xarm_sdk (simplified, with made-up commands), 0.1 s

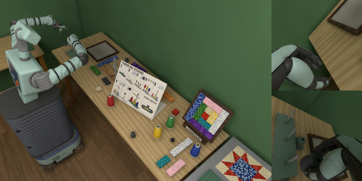R 524 162 154, 0 0 -100, 69 73 0, 28, tips 13 19 104, 20 60 105, 5 60 105. L 548 502 151, 0 0 -100, -100 1 0, 27, tips 13 -20 105, 20 -59 106, 5 -59 105. Base. Camera -64 -1386 1287, 43 54 -72, 78 -63 1
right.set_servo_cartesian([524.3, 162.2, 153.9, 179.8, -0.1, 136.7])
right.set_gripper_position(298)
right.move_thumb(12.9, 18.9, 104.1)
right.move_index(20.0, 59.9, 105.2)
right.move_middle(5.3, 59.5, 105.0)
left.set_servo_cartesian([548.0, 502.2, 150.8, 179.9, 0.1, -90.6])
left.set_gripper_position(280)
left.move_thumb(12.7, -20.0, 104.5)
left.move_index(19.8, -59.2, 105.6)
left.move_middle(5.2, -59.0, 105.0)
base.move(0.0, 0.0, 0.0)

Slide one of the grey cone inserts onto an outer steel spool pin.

right.set_servo_cartesian([523.5, 180.9, 166.1, 179.4, 0.3, 130.4])
right.set_gripper_position(146)
right.move_thumb(13.9, 33.7, 99.8)
right.move_index(19.0, 51.2, 103.3)
right.move_middle(4.8, 52.5, 102.3)
left.set_servo_cartesian([547.8, 502.9, 150.6, 179.9, 0.1, -90.6])
left.set_gripper_position(281)
left.move_thumb(12.6, -20.0, 104.5)
left.move_index(19.8, -59.1, 105.6)
left.move_middle(5.2, -59.0, 104.9)
base.move(-0.1, 0.0, 0.0)
